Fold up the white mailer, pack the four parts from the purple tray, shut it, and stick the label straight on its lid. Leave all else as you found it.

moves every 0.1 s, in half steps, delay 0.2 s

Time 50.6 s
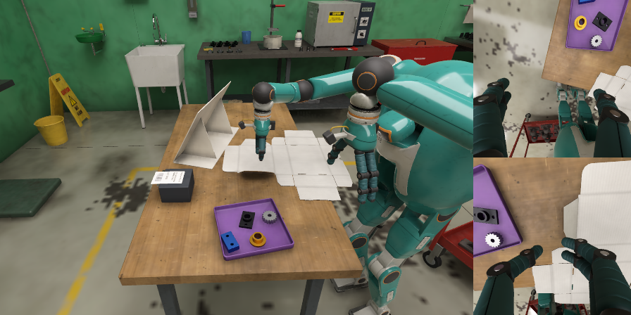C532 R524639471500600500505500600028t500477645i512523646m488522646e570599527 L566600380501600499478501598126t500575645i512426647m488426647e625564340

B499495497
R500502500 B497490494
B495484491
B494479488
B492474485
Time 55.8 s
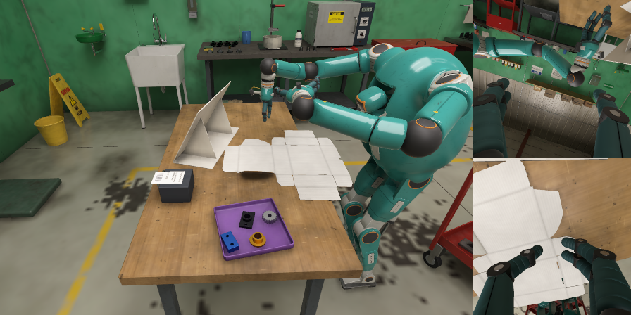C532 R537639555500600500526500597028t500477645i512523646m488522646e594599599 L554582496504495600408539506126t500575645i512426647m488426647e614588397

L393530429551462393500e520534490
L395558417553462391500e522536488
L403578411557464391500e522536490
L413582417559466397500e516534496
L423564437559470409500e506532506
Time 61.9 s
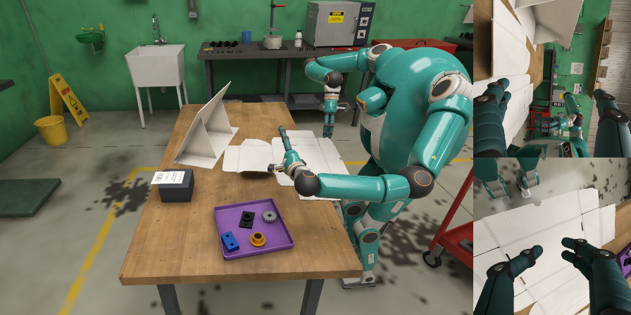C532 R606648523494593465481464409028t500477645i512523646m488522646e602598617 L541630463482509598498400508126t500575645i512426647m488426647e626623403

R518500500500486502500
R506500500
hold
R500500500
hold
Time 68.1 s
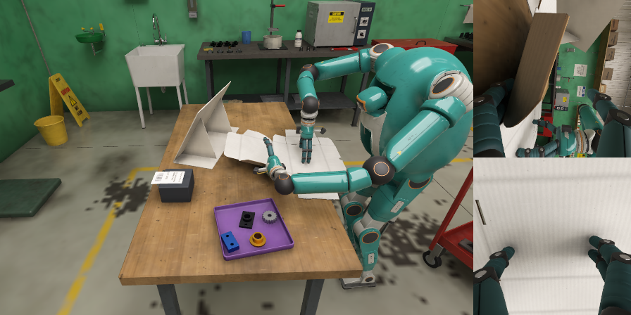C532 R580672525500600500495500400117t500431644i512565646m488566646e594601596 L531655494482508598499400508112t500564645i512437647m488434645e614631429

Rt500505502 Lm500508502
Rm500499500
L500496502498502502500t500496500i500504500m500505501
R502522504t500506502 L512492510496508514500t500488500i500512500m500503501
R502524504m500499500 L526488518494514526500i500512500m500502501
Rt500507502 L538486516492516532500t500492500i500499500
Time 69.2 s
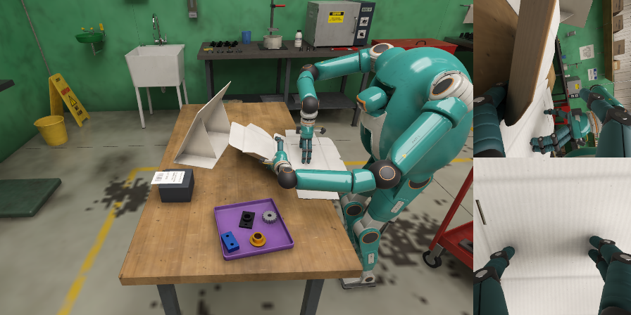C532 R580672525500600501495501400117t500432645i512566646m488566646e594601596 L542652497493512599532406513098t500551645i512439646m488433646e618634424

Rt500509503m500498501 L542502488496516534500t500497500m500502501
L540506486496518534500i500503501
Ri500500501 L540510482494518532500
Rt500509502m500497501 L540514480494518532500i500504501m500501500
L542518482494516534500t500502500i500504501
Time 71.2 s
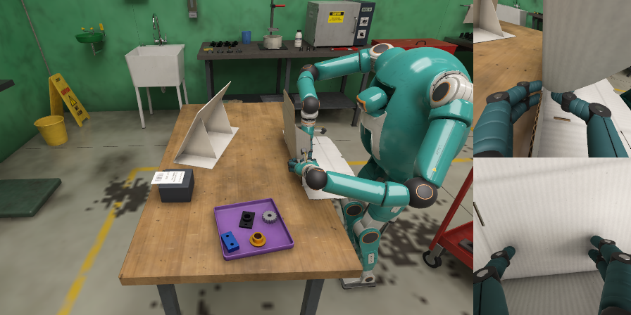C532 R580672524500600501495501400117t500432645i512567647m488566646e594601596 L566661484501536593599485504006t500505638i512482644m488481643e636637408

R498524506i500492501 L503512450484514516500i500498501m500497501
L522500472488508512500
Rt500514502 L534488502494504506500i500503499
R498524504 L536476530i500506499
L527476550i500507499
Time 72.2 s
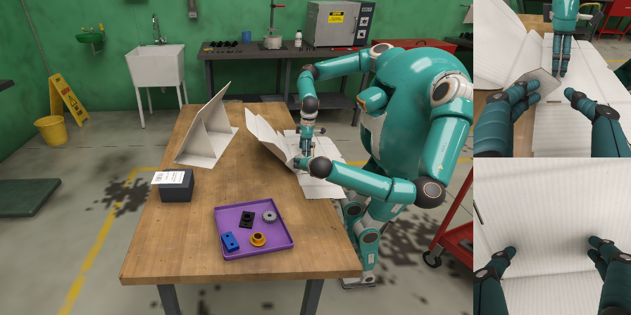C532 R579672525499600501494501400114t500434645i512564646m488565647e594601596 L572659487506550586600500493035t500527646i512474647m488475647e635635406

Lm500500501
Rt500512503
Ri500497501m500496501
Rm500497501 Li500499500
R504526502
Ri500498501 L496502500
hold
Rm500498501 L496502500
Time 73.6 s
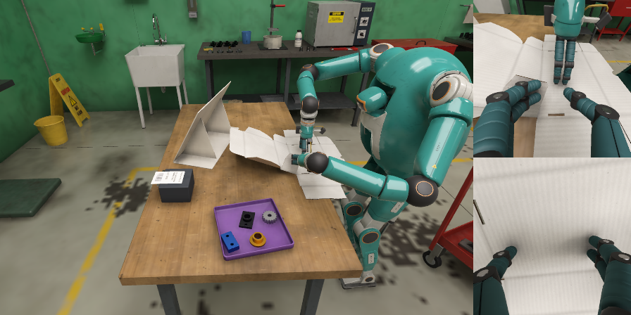C532 R579672525500600501494501400112t500435646i512565647m488564647e594601596 L573658487503550587600500496030t500524646i512476647m488477647e641635402

R504524500m500500501 L590506457512476502500t500495500i500506500m500506500e640496457
Rm500501500 L596516487516476504500t500495500i500506500m500506500
Rt500508502 L600522509520474504500t500495500i500506500m500506500
L604526515520474504500t500495500i500506500m500506500
Rm500502500 L604526515520474506500t500495500i500506500m500506500
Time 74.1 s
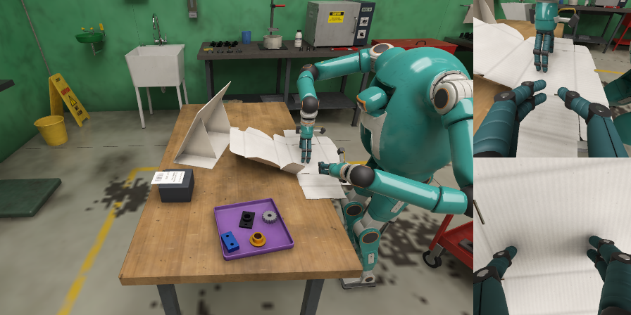C532 R579672525499600501494501400112t500435646i512565647m488564647e594601596 L597659476482540590598502519014t500516646i512484647m488486647e680636394

L602526517520474506500t500495500i500506500m500506500
Rt500507502i500500501 L600530521520474504500t500495500i500506500m500506500
Rm500503500 L594536523520474506500t500495500i500506500
L572548529520474508500t500494497i500506497m500506497
Ri500501500m500501500 L542564540518472510500t500486493i500512494m500512494
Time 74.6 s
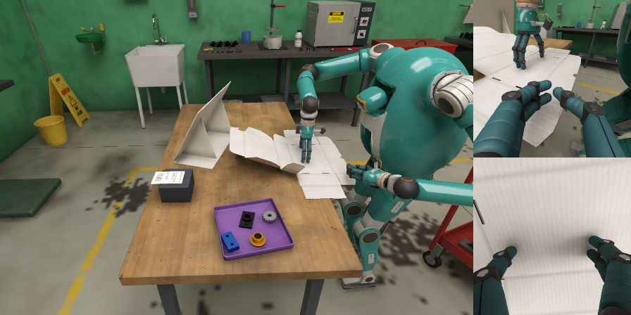C532 R579672525499600501494501400113t500435646i512565647m488564647e594601596 L624666481458522588590501543000t500508646i512493647m488494647e722634414

Rm500499500 L520572548516470510500t500480489i500516492m500516492
Rt500506501 L509576550514468510500t500485493i500512495m500512495
L493564554512470508500t500492497i500506498m500506498
R504524502 L469540556508476506500t500501500i500500501m500501500
L449516553502482504500t500501500i500499500m500499500
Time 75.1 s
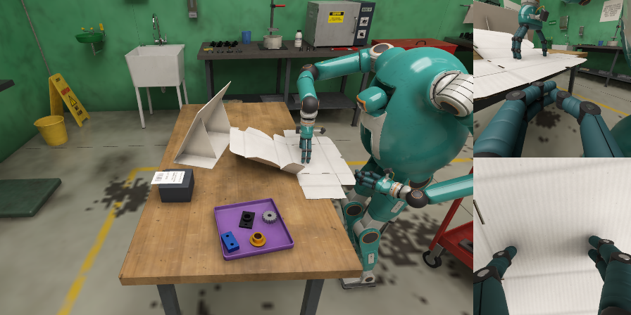C532 R579672525500600501494501400114t500434646i512565647m488566647e594601596 L632683492433503574574500567000t500503644i512498645m488498646e732640449

Ri500502500 L444498547500486500500t500501500i500499500
Rt500505502 L454478538500492498500t500499499i500500499
R504526502 L474456524t500498499i500501499m500501499
L488442512
L494438504498502498500
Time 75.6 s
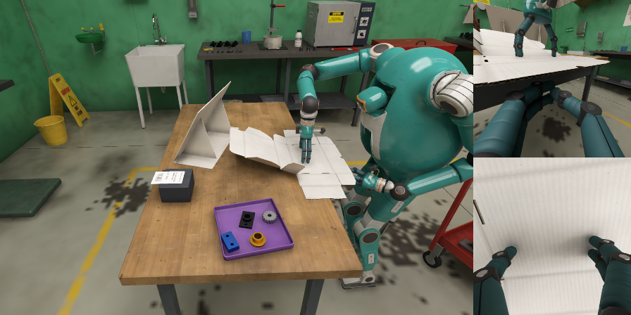C532 R579672525500600501494501400114t500435646i512565647m488566647e594601596 L620683504424500565565500576000t500505644i512496646m488496646e728643460

R504526502t500504502 L488442502494510496500
L480448502488522490500i500502500
Rt500504501 L472458500484526486500
L468464498482524486500e433524393
Rt500503501i500503500 L464472498482524486500
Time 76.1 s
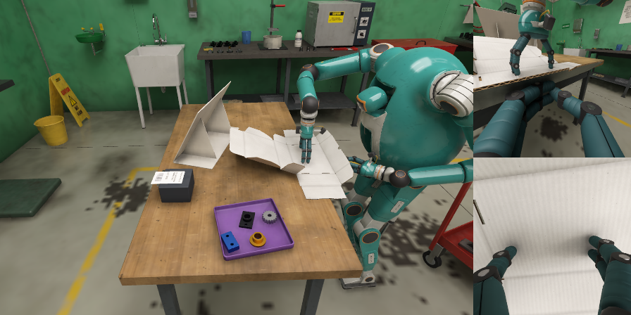C532 R580672525499600501494501400114t500434646i512565647m488565647e594601596 L618669506431509572572500569000t500505644i512497646m488496646e724644438

Ri500503499 L458478498478524484500
Rt500503501 L454486498476524482500
Ri500503499 L452492496476524484500m500502500
L450498495474524486500i500499500
Rt500503501 L446504497470518486500t500498499
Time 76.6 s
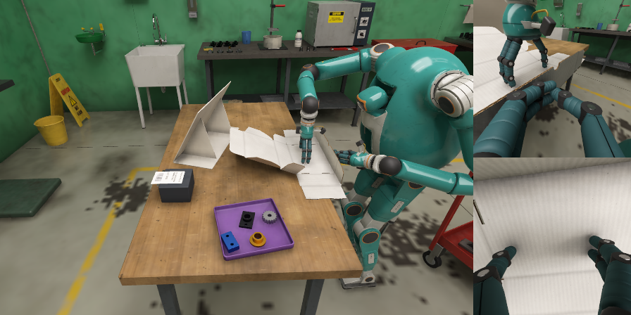C532 R580672525499600501495501400115t500434646i512566646m488565647e594601595 L609662506451530582586500551000t500505645i512498646m488497645e703653428

Ri500499500 L462510490474512488500t500498499m500498500
L514514470486510494500t500498499
L561518447498512498500
Ri500499501 L575522431502512500500e583450439
L561524421502510500500e575444441
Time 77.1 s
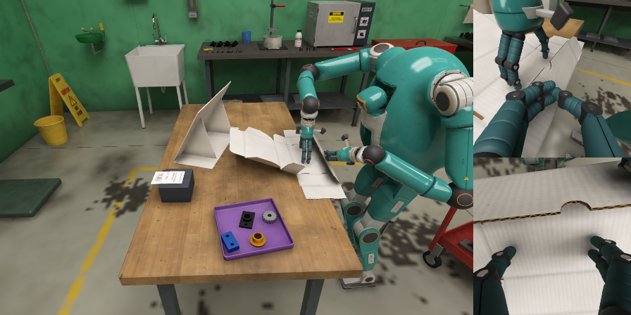C532 R580672525499600501494501400116t500433645i512567646m488565646e594601595 L606663502466548581592500538000t500506645i512497646m488498645e693652420

Ri500499501 L539528410502508500500e555444445
L517524404500506498500i500501499e531452450
Ri500498500 L495512410496504498500e504464456
L475498428494502498500i500501500
L454486454496504498500
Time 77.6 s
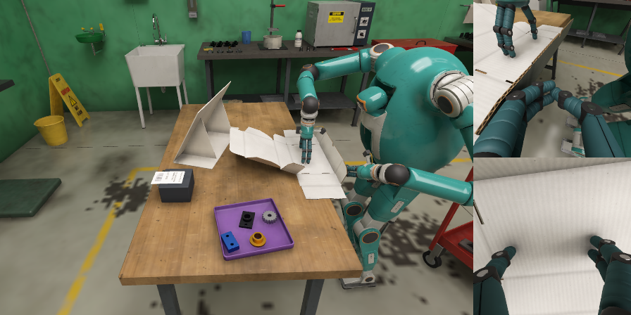C532 R580672525499600501495501400115t500433645i512566646m488565646e594601596 L618669479472548583595500531000t500506644i512497646m488497646e705639406

R504524504i500498501 L442478479498506498500m500501500
L438476499500508500500
Rm500501501 L440480513500510500500
R504526504 L442482527500510500500
L452484540500510500500
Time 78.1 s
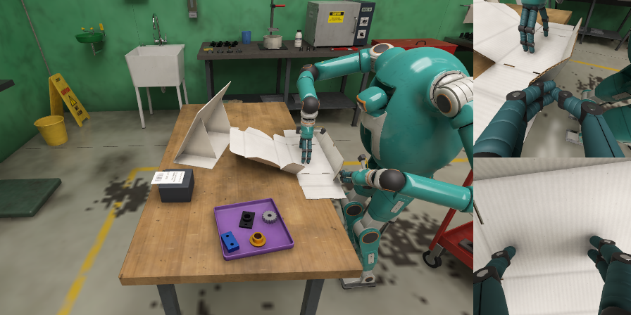C532 R580672524499600501495501400115t500433645i512566646m488565647e594601596 L606664471477550584597500526000t500506644i512497646m488497646e687640400

L465486552500510500500
L477488558498508500500
L491494562
Rm500502499 L499498554
Rt500504501 L502500532
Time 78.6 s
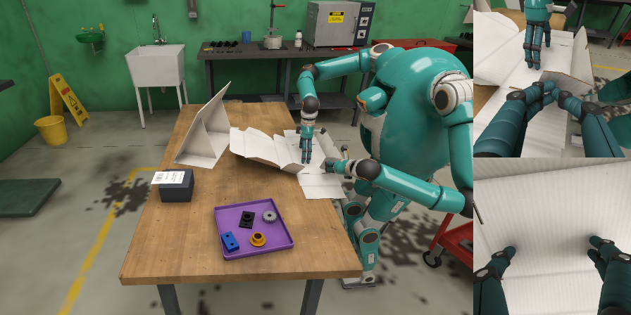C532 R580672524499600501495501400115t500433645i512566647m488565647e594601596 L596660484485551585598500518000t500506644i512497646m488497646e671644403

Ri500498500 Li500501499
hold
hold
Ri500498501 L512508456510492500500
Rt500505502 L527514414518484502500e604488489
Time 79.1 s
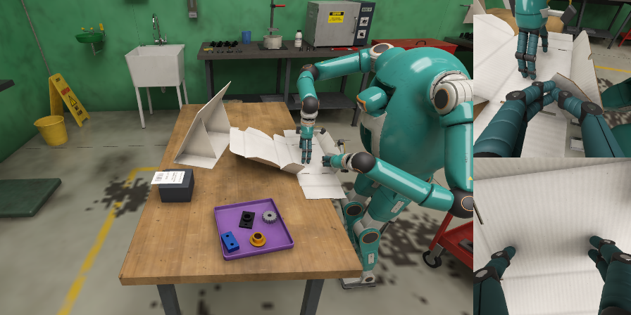C532 R580672524499600501495501400116t500433645i512566646m488566646e594601596 L597660489484550585598500518000t500505644i512497646m488497646e670645404

L537520402522480504500
L539520416522478508500
L543524442522474508500
Rm500499501 L548528468522472508500
L548532484522470510500m500502500
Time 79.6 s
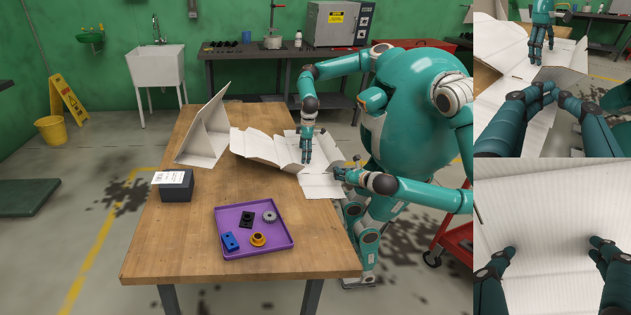C532 R580672524500600501495501400116t500433645i512566646m488567646e594601595 L605664469468535588594500533000t500505644i512497646m488497646e700642407

L544536490522470510500
Rm500499500 L532546498520470512500
Rt500506502 L518556504518470512500t500498499m500501499
Ri500498502m500498500 L510564508516470512500
L500566510514470512500
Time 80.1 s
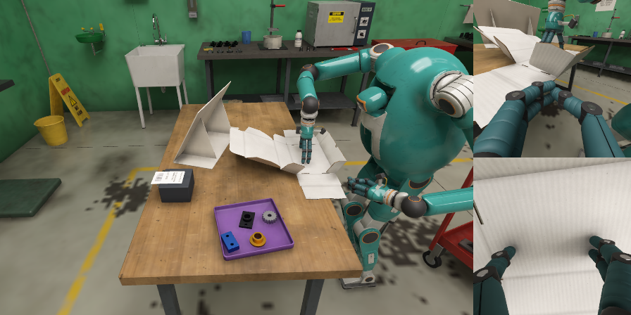C532 R580672524499600501495501400116t500433645i512566646m488566647e594601595 L615673466442513580581500558000t500506644i512497646m488498646e721645431

L480552512510476508500
L460532514506482506500
R504526504i500497501m500501500 L446514513504488502500
L442500511502494500500
Ri500497500 L454478508
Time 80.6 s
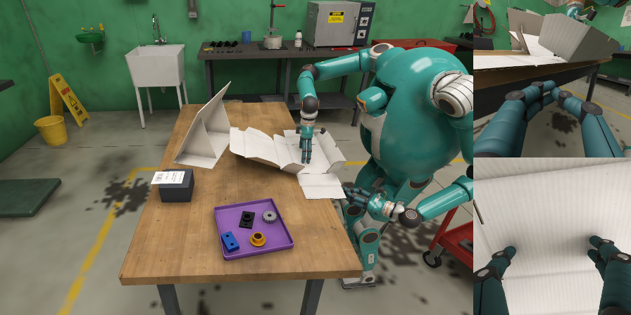C532 R580672524500600501495501400115t500433646i512566647m488565647e594601596 L610686468425500566566500575000t500505644i512497646m488497646e716651447

L470458504498498498500
L486446500496498496500
Rt500506501 L492442498492502492500
Rm500499500 L488452500488514488500
L482466504486526486500i500501500
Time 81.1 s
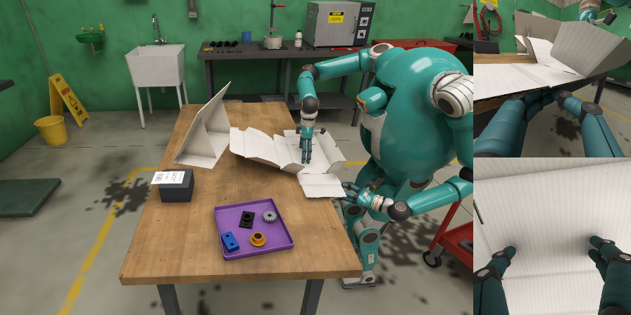C532 R580672524500600501495501400116t500433646i512566646m488566646e594601595 L602677470424502565565499576000t500505644i512497646m488497646e716651443

L474474508486530486500
L468476510484530486500
L466476512484532488500
Rt500506502 L466478516482532488500
Rm500498501 L466478518482530488500
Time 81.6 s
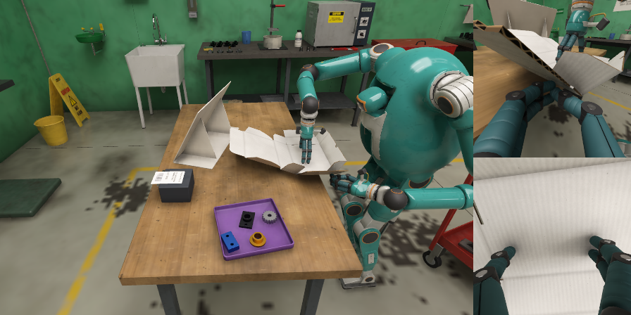C532 R580672524499600501495501400116t500433645i512566646m488566646e594601596 L596669471442521579581500559000t500505644i512497646m488497646e702649418

Ri500496502 L466480520482530490500
L476482522480532492500
Rt500507502 L488486522480532492500
L494488524480530494500
L496490524480528496500
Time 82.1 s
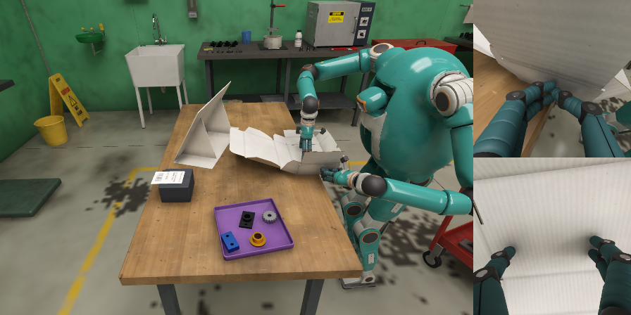C532 R580672524499600501495501400116t500433645i512566647m488566647e594601596 L590664476470540587594500533000t500505644i512497646m488497646e677645404

L498494516488518496500
hold
L500500502
hold
Rt500503502i500501501m500503500 L498500498t500499500i500501500
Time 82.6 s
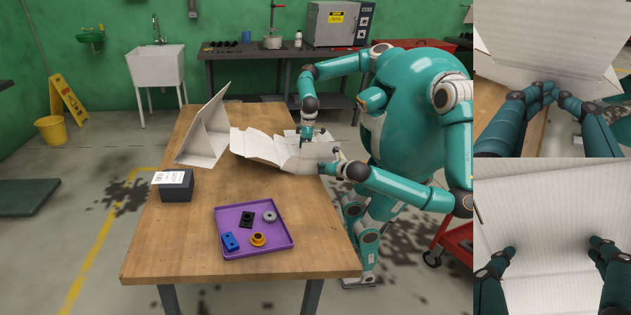C532 R580672524500600501495501400116t500433645i512566647m488566647e594601596 L590662480485550585598499517000t500505644i512496646m488497646e666642401

Rt500499503i500506501m500508500 L494502474500506502500t500514505i500485505m500484505
Ri500508501m500509500 L489504446500510502500t500547508i500455507m500457507
Rt500501503i500508500m500505500 L477508436500512500500t500559503i500440502m500436502
Rt500501501i500505499 L465510444500514498500t500550497i500446497m500452499
Rt500501501 L446510463500516498500t500530493i500459490m500465493
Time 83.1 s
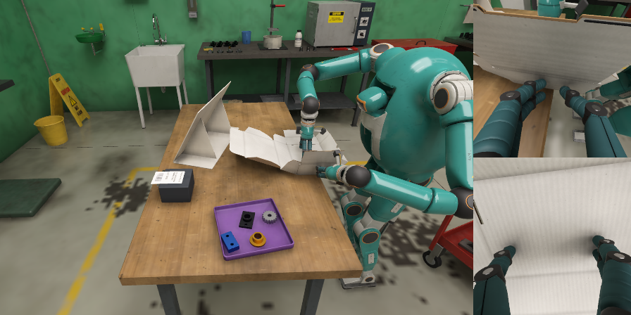C532 R580672524499600502495502400124t500432648i512571648m488575647e593601595 L588663470490550586599500511065t500544653i512461654m488461654e664639398

R502522508i500505498 L434512481500516498500t500517494i500481494
R504500508494506498500t500499500i500505498 L428514493500514498500t500509497i500493497
R508474508494512496500 L428514497498512496500i500501500
R512462502496522494500t500497499i500503498 L428512497498512496500t500501500i500501501
R516464500500530492500t500494498i500499500 L430512497498514498500t500499500
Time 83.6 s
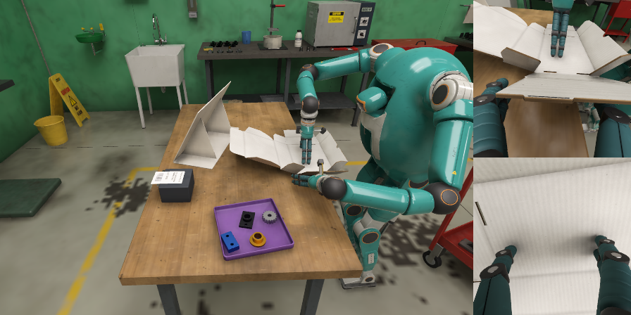C532 R580670525501600501491501400126t500432648i512576647m488574647e593600596 L571666465504550587600497497126t500576645i512425646m488427647e643637403

R520478500500534490500t500494497i500498500 L432518497498514496500
R518482502500536490500t500495498 L436516497500512496500
R518484502502536490500i500499500 L460510500
R518484502502534490500
R520484500502534490500 L500506498498500500500
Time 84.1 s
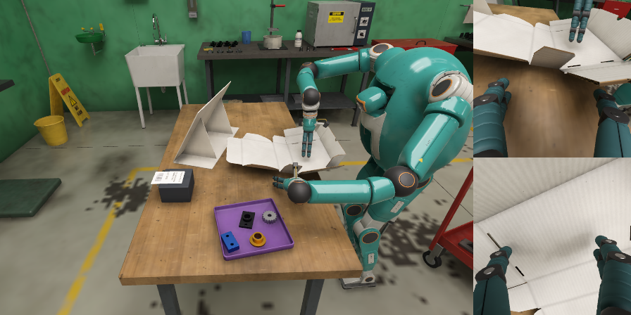C532 R585663525509600500461504408126t500425646i512574647m488574647e594599598 L555668464514549586599495486126t500575645i512426647m488426647e621629414

R520486500502536490500
R518486502502536490500
R518488504502534488500
R518490502502534490500
R518492500502534490500
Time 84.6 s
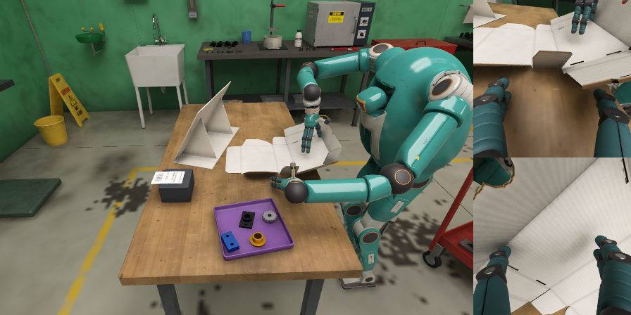C532 R590658526517599498434510426126t500425646i512574647m488574647e594599600 L555669464514550585599495486126t500575645i512426647m488426647e620629415

R518494500502534490500e504498510
R518494502502536490500
R518496502502536490500
R518500502502534490500
R518500502502534490500
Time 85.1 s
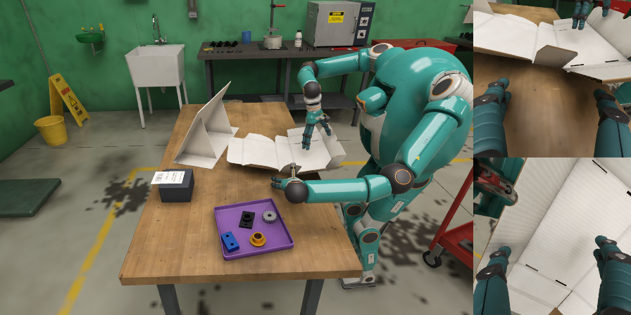C532 R595656526524597493414518452126t500425646i512574647m488574647e596600603 L555669464514550585599495486126t500575645i512426647m488426647e620629415

R518502502502536490500
R518504502502536490500
R518508502502534490500
R516518500500530492500
R514528500500526492500
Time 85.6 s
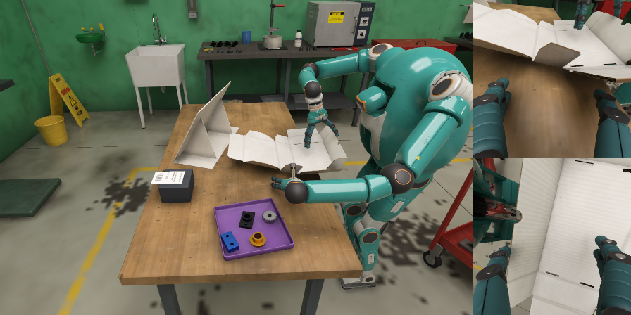C532 R600656526529595486405526482126t500425646i512574647m488574647e598602607 L555669464514550585599495486126t500575645i512426647m488426647e620629415

R510538502502516496500
R504542500500506498500
R500544500500502500500
R500542500
R500526500
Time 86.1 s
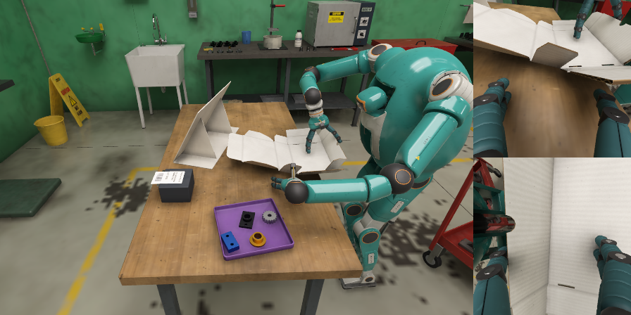C532 R602666526530594483405529495126t500425646i512574647m488574647e601609609 L555669464514550585599495486126t500575645i512426647m488426647e620629415

R502522500
hold
hold
hold
Rm500502499
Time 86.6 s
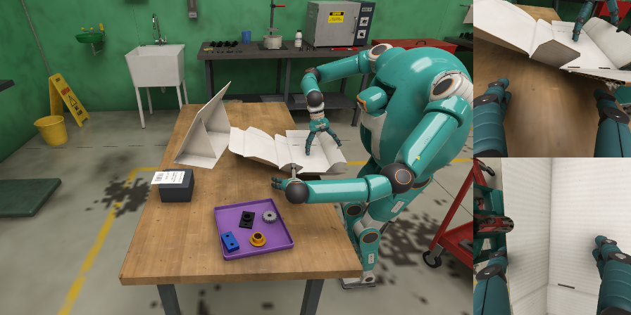C532 R602667526525595483403525496126t500424645i512574647m488573647e602609609 L555669464514550585599495486126t500575645i512426647m488426647e620629415

Rt500501500 L498498498
L498496498
hold
Rm500503499
Rm500503500
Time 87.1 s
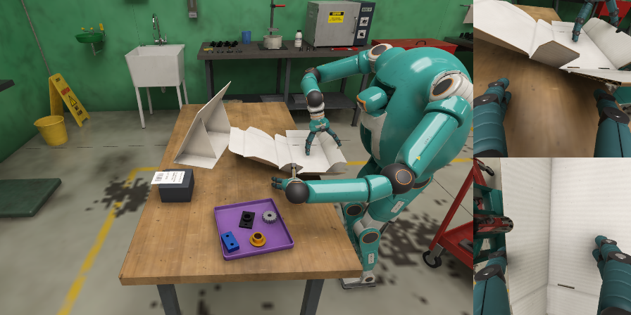C532 R602667526525595483403525496126t500425645i512574647m488573646e602609609 L555669464514550585599495486126t500575645i512426647m488426647e620629414

hold
R500518500
R500520500t500501501
R502522500m500504499
Rm500504498
Rm500504498
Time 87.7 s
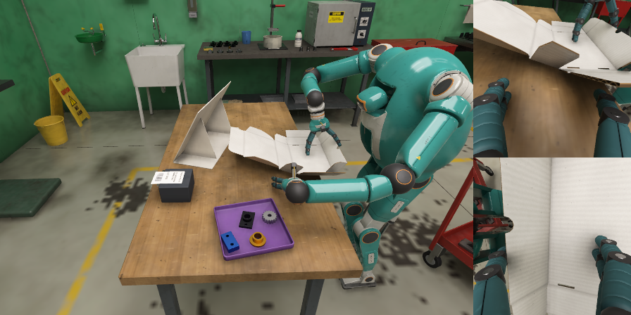C532 R602667526524596483403524496126t500424645i512574647m488573647e602609609 L555668464514550585599495486126t500575645i512426647m488426647e620629414

R500524500m500504498
hold
Rt500503501
L496502500
hold
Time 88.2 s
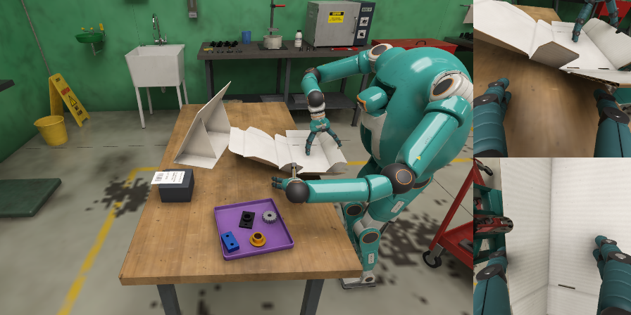C532 R603667526524596483403524496126t500425645i512574647m488574646e602609609 L555669464514550585599495486126t500575645i512426647m488426647e620629414

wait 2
Rm500504499 L488504526500508498500
L479506552500518498500
L477506564500520498500
L481504560498516498500
L487500554
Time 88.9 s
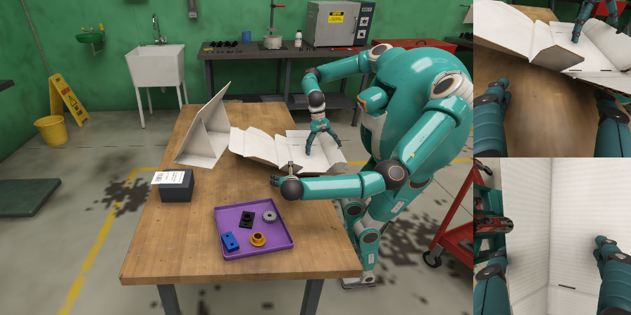C532 R603667526524596483403524496126t500425646i512574647m488574647e602609609 L553669471522550584597494478126t500575645i512426647m488426647e612626423

L493494550500504500500
Rt500502500 L504488542500502504500
L514480534500498508500
L528476516502496512500
L538472504504494514500t500499501
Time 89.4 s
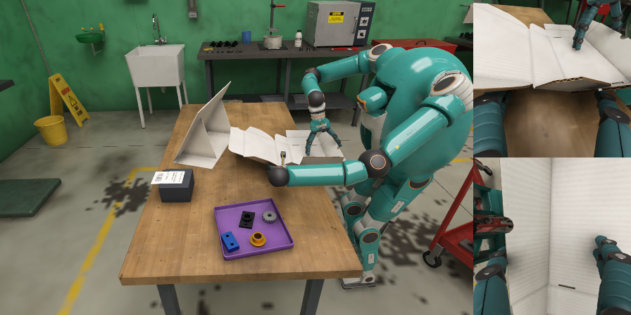C532 R603667526524596483403523496126t500425645i512574647m488574647e602609609 L552667484526551582596496472126t500576645i512426647m488426647e611627427

Rt500501501m500505498 L544472496504494512500i500501500
Rt500500501 L546476494502494508500i500502500
L548480494502492504500
L548484494
L550488497502498496500i500503501
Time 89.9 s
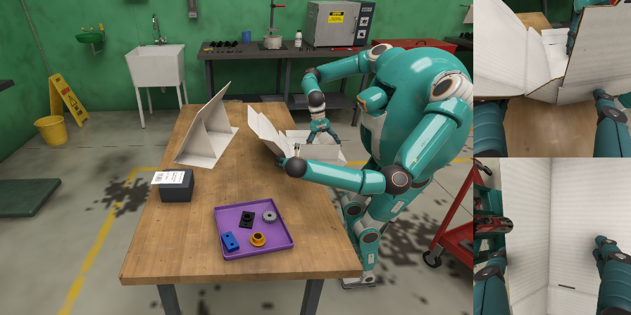C532 R603667526524596483403523496126t500425645i512574647m488574647e602609609 L563661484517552584597506476126t500574646i512425646m488426647e626635415

L550492501500502492500t500501499
Rt500502501m500505498 L550496502498504486500i500505502e522502478
L548498502498506482500i500507503
L532502502500504486500i500508503
Rm500505498 L514502500500502492500i500509504
